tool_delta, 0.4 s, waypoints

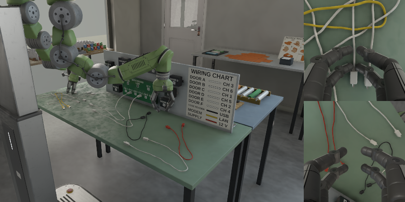R 50 478 1100, 0 100 0, -100 0 -10, 24, tips 18 -20 147, 18 20 146, -18 20 146, -18 -20 147. L -624 644 1785, -32 94 -11, -33 0 94, 5, tips 19 11 147, 18 -10 146, -18 -9 146, -18 10 146. Base. Camera 665, 0 37 93, 100 0 0

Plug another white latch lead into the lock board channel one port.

R500500500500500500501t500500500i500501500m500501500r500499500 L499500501500500500495t500494500i500505500m500502500r500496501 B501501500
